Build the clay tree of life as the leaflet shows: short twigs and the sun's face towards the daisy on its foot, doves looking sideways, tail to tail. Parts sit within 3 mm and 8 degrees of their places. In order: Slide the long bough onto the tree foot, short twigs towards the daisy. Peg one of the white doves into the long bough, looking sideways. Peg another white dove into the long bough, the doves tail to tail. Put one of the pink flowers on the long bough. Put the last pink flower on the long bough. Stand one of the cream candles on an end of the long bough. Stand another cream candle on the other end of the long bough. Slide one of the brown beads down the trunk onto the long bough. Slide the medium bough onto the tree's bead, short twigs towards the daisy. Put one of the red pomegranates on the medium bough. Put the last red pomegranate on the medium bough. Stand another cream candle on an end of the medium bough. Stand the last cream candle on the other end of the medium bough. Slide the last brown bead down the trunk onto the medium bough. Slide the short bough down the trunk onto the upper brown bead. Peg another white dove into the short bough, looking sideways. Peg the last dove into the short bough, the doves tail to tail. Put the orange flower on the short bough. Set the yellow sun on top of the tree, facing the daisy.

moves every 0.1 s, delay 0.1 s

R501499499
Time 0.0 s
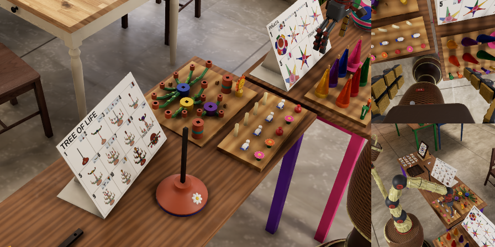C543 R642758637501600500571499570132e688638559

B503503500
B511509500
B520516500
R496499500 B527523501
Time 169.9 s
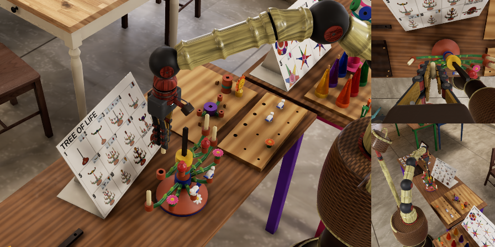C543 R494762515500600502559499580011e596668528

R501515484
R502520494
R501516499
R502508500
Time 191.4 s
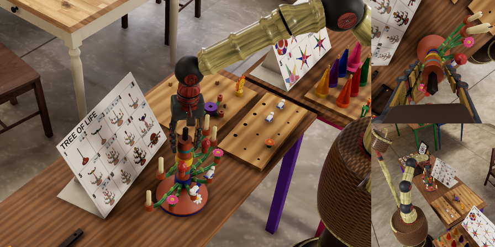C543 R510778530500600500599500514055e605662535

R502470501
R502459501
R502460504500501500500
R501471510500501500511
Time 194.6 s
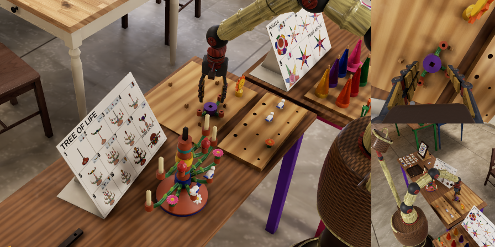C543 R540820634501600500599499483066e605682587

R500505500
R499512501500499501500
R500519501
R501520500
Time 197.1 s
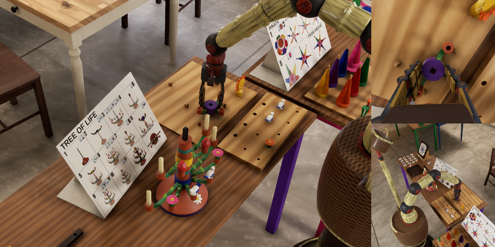C543 R539827634500600500599500484053e602687589

R501457496
R498450492
R495451482500499500500
R492456471
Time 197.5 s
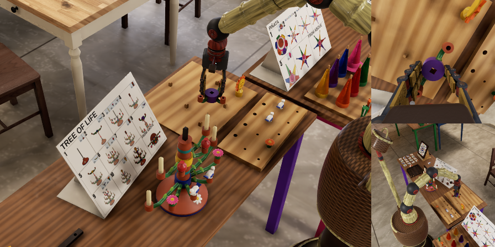C543 R538809631500600500599500484053e607677585

R491461464500499499500
R490463461
R489464460499499500500
R489464461499498500500
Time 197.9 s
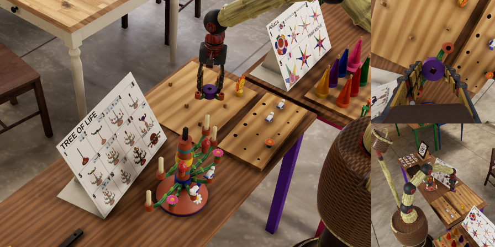C543 R534793615500600501599500485053e611666574

R490463461499498500500
R490464460
R489465459499499500500
R489466458499498500500
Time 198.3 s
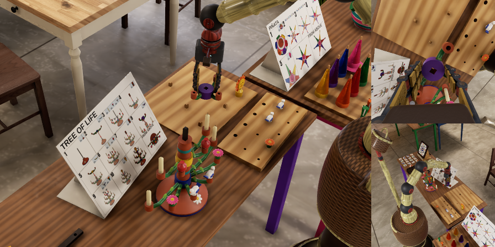C543 R529778598500600501599500487053e615659564

R489467458
R489468457499499500500
R489469456499499500500
R489471456499498500500
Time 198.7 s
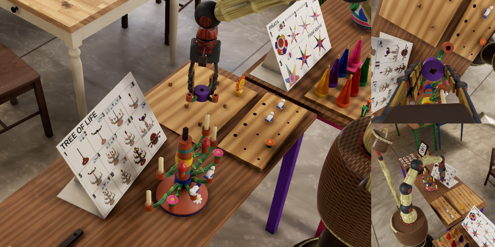C543 R524765579500600501599500490053e617654555

R488473455
R488473455499499500500
R488475454499498500500
R488475454
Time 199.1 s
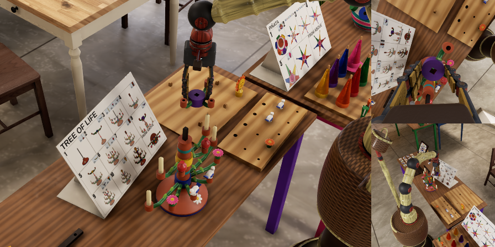C543 R518754560500600501600500492053e618652547

R489476453499499501500
R489476454499498501500
R490478459
R492485465
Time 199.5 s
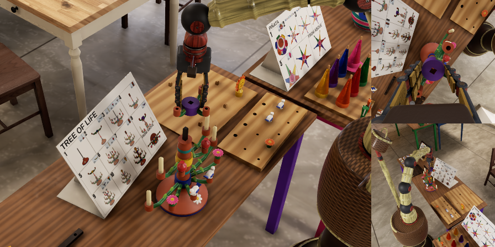C543 R513744539499600500600501495053e617651540

R495500477499499500500
R498513488
R500518496
R501515500
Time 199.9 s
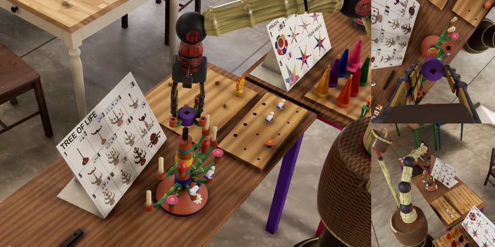C543 R510747530500600500600500495053e613653536

R502507500
hold
hold
hold
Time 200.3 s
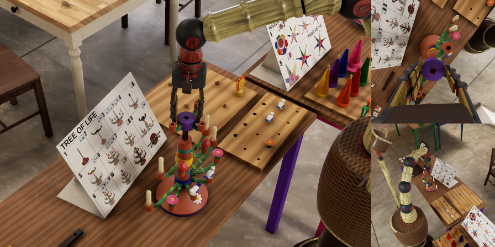C543 R510750530499600499600501495053e613654535

hold
R502499501
R502501501501500500500
R502502501
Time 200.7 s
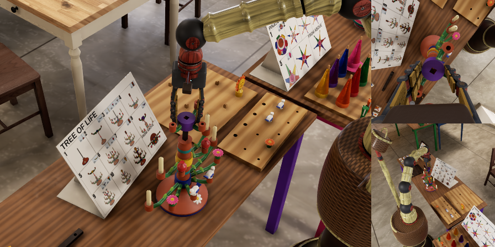C543 R510751530500600500600500495053e613654536

R502503500
R502503500500501500500
R502503500
R502503500
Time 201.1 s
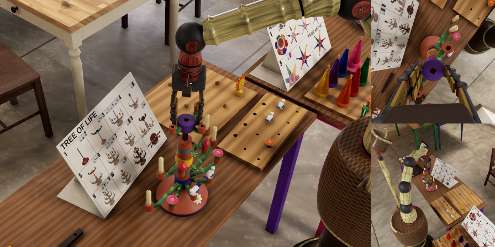C543 R510753530500600501600500495053e612655535

R502503500
R502503501
R502503501
R502503501
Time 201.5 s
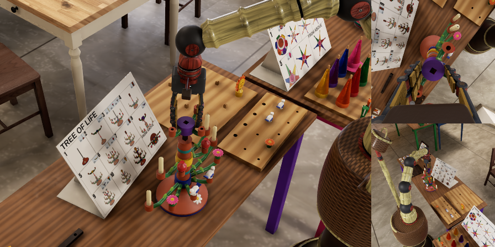C543 R510755530500600500600500495053e611655535

R502503501
R502503501
R502504501
R502504501
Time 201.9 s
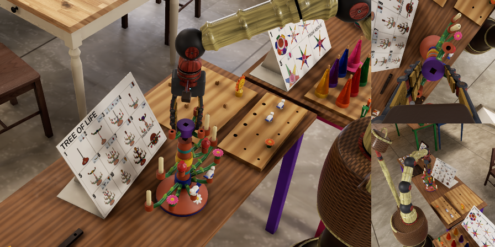C543 R510758530500600500600500495053e611656535

R502504501
R502503501
R502503501
R502504501
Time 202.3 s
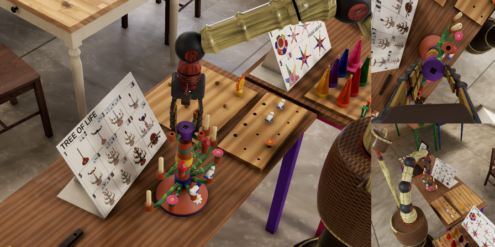C543 R510760530500600500600500495053e610656535

R502504501
R502504501
R502504501
R502504501
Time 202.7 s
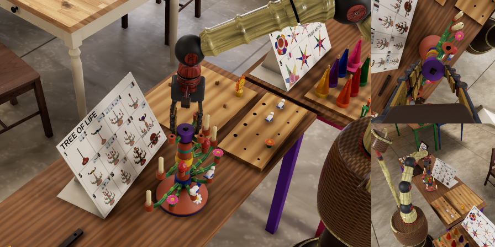C543 R510762530500600500600500495053e609657535

R502503501
R502503501
R502502501
hold
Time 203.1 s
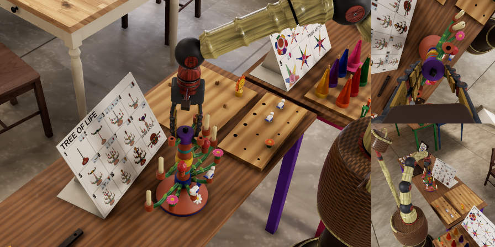C543 R510765530500600500600500495053e609658535

hold
hold
R502499501500500500512
hold
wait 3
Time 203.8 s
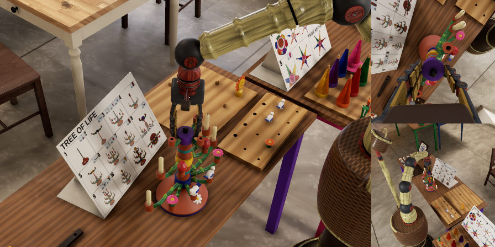C543 R510765530500600500600500495054e608658535

hold
hold
hold
R502494500
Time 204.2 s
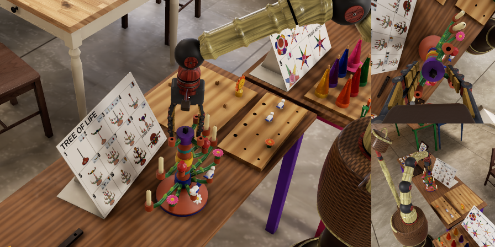C543 R510765531500600500600500495065e608658535

R502487500
R502474500
R502459500
R505455502
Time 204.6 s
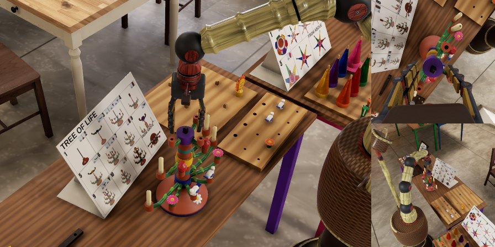C543 R510758531500600500600500495065e610657535

R509462507500501500500
R517479516500503500471
R527498526500505500500
R534511533500506499500
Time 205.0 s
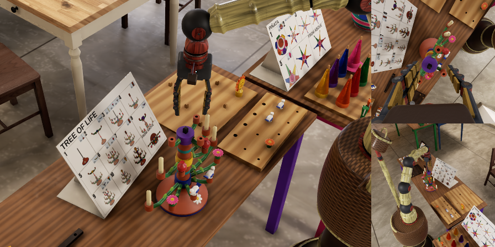C543 R515745535499600500600501492065e617651537

R537516536500506499500
R537517536501507500500
R537518536501507500500
R537519536501507499500
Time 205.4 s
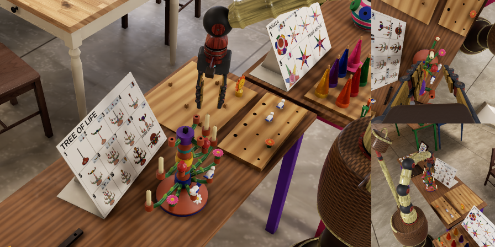C543 R530753551499600500598501482042e628647542

R537520536501507499500
R537521536501506500500
R537522535501506500500
R536523535501507499500
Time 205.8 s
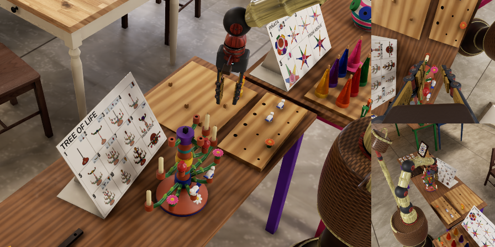C543 R546763567499600500596501472036e636645547

R535524535501507499500
R534525534501506500500
R535526533501506500500
R535527533501506500500
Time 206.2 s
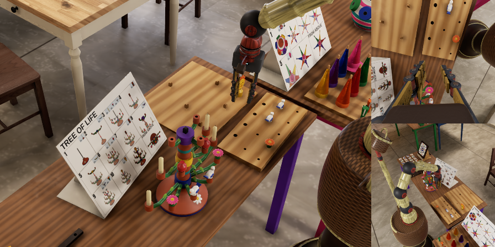C543 R560775582500600500593500463036e640645551

R534528533501506500500
R533530533501506499500
R533531532501506499500
R533531532501506500500
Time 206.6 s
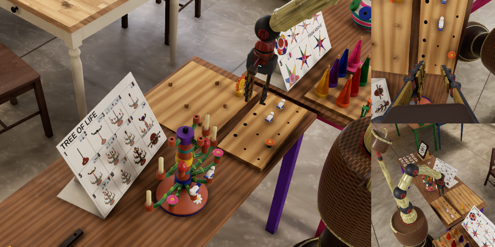C543 R575788597500600500589500454036e641647557

R532530532501506500500
R533530532501506500500
R533530532501506500500
R529532528501505499500
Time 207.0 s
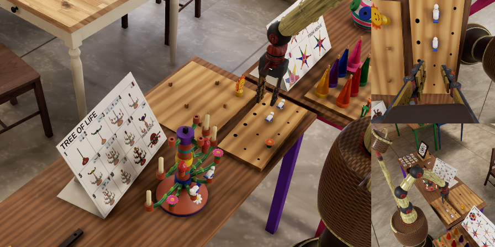C543 R589802611500600499584500446036e640652567

R521534521502503499500
R512532512502502500500
R505524505
R502514500
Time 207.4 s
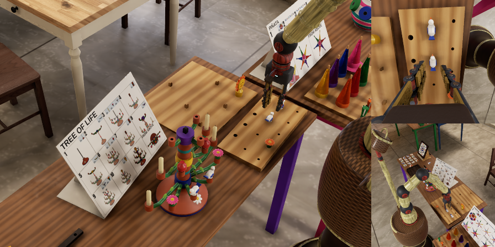C543 R596817619500600500582500442036e636659577

hold
hold
R501498500500500500500
hold
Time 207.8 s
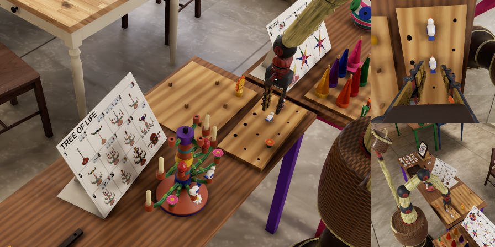C543 R596819619500600501582500442036e635661579

hold
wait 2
R501499500
R500499500
hold
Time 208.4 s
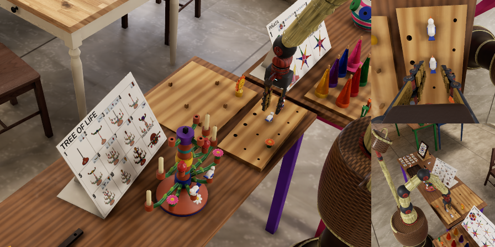C543 R596819619501600501582500442036e635661579

R501498500
hold
R502499500
R501503500
R501508500
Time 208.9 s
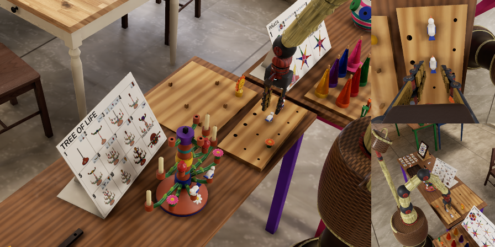C543 R596819619501600501582500442036e635661579

R501515499
R502520499500500501500
R502519500
R501514500
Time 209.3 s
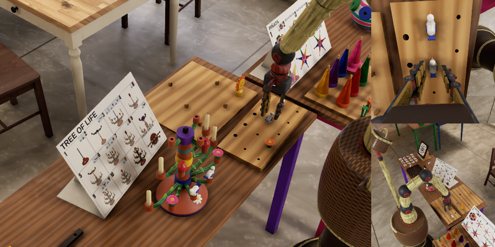C543 R596827618500600500582500442036e631665582

R501511500
R502508499
R502503500
hold
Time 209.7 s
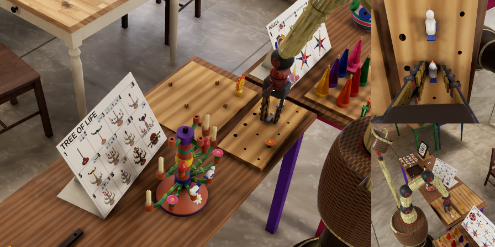C543 R596832618500600500582500442036e629669585

hold
R501499500500500500475
hold
hold
hold
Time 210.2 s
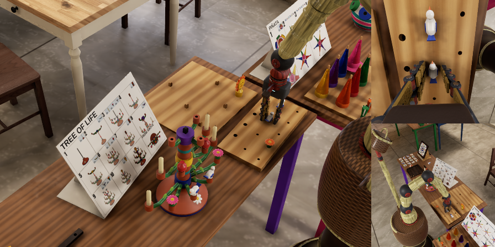C543 R596832619500600500582500442036e629669585

hold
hold
hold
hold
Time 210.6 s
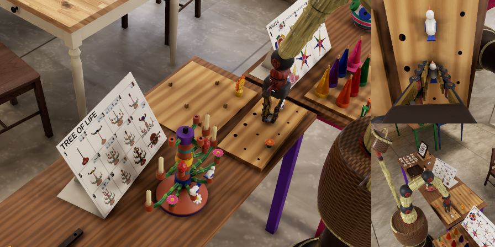C543 R596832619500600500582500442020e629669585

hold
hold
hold
hold
R501492500
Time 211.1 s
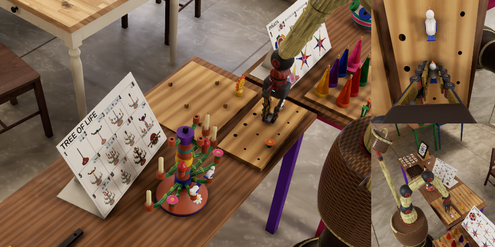C543 R596832619500600500582500442019e629669585

R501484500
R501475500
R500469498
R495463493
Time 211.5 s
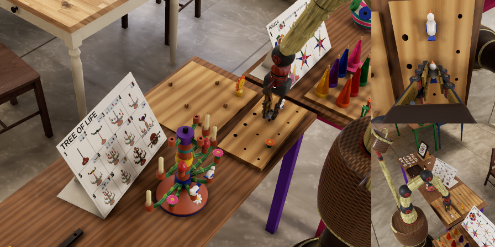C543 R596826619500600501582501442019e632665582

R488460487
R479462479
R472466473
R469469469
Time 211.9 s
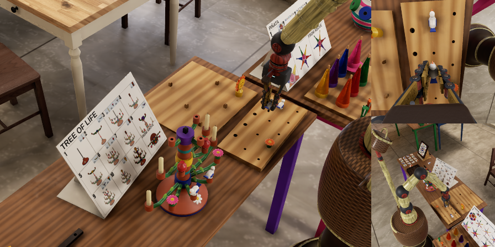C543 R590810613500600501582501442019e636656572

R469469468498501500500
R469468469
R470468470
R469468470
